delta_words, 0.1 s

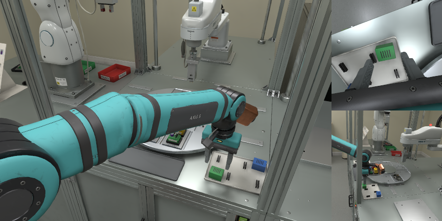R 169 577 588, 0 100 0, -89 0 45, 58. Base. Camera 647, 0 54 84, 100 0 0

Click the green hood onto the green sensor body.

R right 2 near 2 tipaway 0 B500500500
